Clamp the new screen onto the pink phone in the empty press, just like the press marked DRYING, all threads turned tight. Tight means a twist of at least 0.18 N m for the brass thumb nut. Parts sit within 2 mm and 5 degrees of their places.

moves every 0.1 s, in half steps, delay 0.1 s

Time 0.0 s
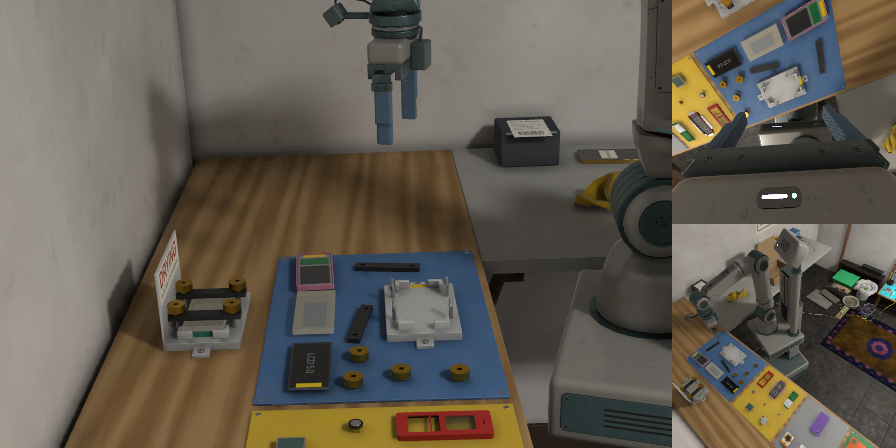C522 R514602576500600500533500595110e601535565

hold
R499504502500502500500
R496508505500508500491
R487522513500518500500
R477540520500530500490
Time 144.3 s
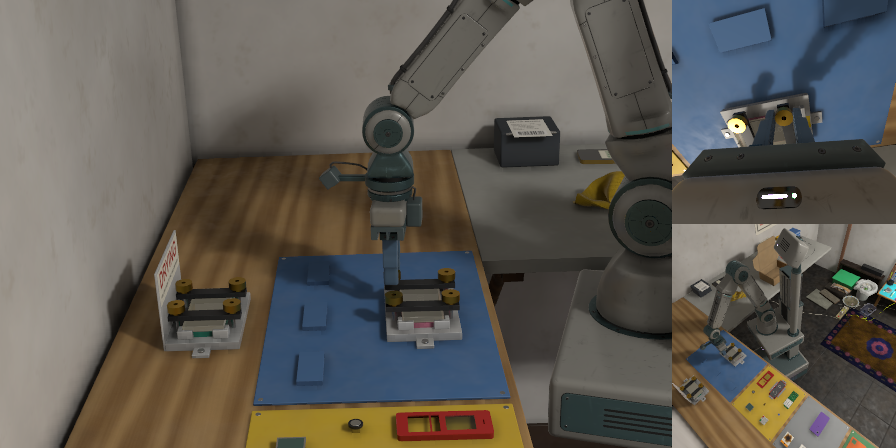C522 R511660579500600500525500597025e574539575

R500498500500620500500
R500498500500620500500
R500498500500620500500
R500498500500618500500
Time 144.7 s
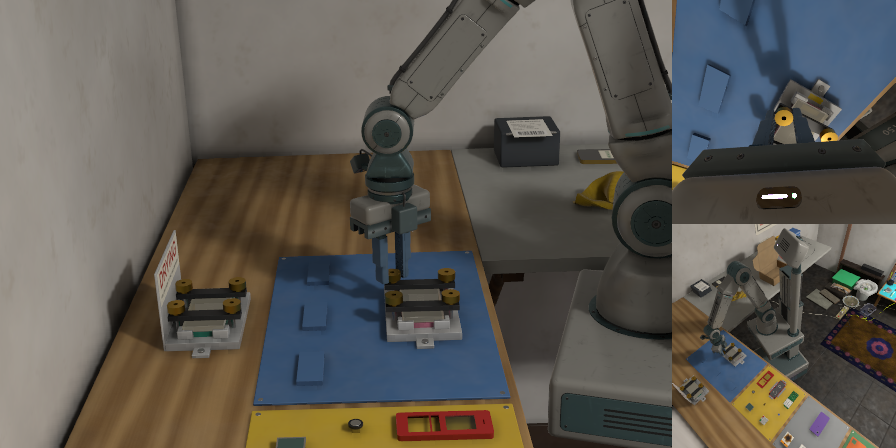C522 R511660579500600500594500534025e573539572

R500498500499618502500
R500498500499620502500
R500498500500620500500
R500498500500620500500
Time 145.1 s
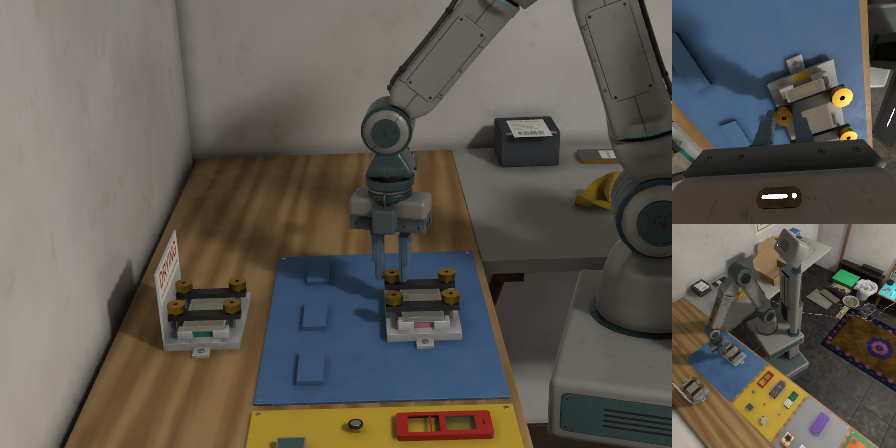C522 R511660579500600499587500450025e573539569

R500498500500618500500
R500498500500612500510
R500498500500576500509
hold
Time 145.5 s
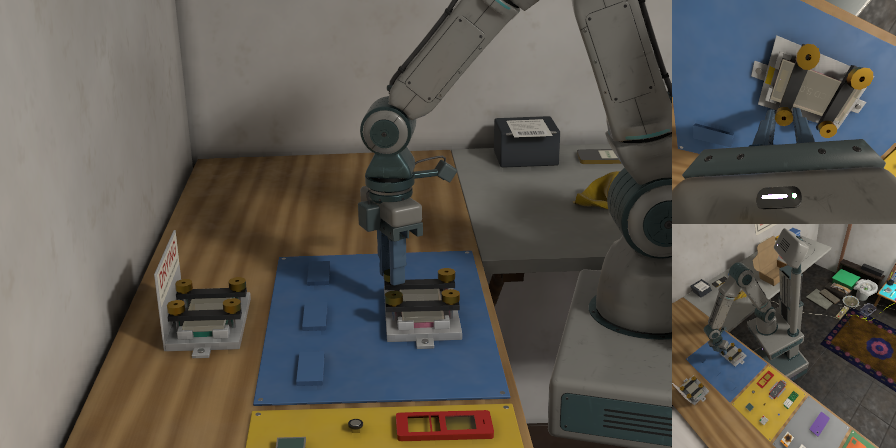C522 R511660580500600500523500403035e573539567

R500500500500464500500
R500502500500410500500
R500500500500384500500
R500500500500380500500
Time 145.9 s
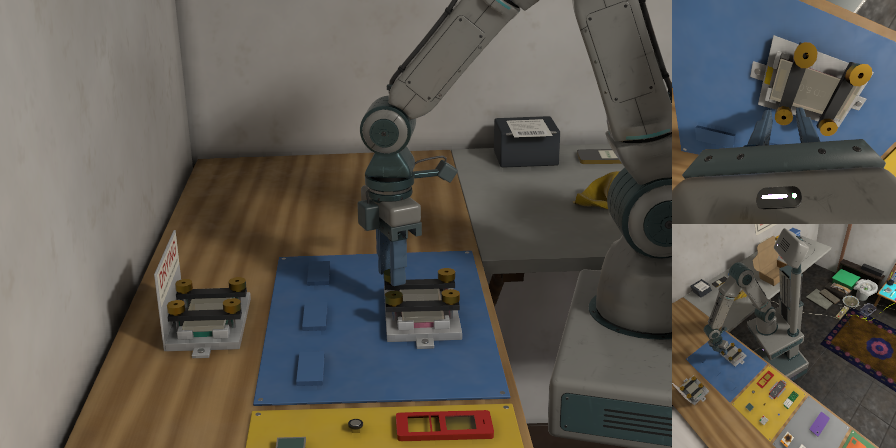C522 R511660579500600500555500417034e573539569

R500500500500380500500
R500500500500380500500
R500500500500380500500
R500500500500380500500
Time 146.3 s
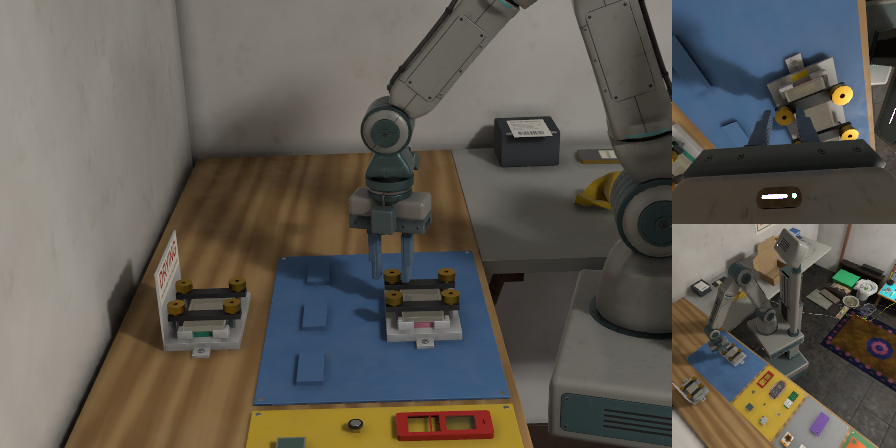C522 R511660579500600500598500478034e573539570

R502500501500380500500e504500518
R502500501500380500500
R500500500500380500500
R498500499500378500500
